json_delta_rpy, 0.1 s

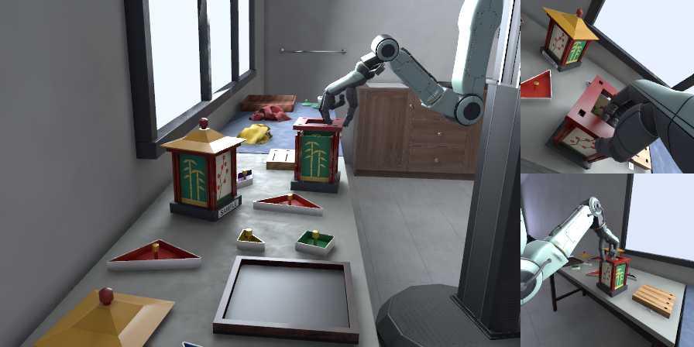R 495 -21 220, 2 -1 -100, 94 -35 3, 28, tips 19 32 149, 31 78 150, 8 78 150, -14 52 68. Base. Camera 943 1405 515, -13 -94 -30, -99 14 0

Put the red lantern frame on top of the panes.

{"arm": {"position": {"x": 0.2, "y": -0.2, "z": -2.2}, "grip": 0.11}}
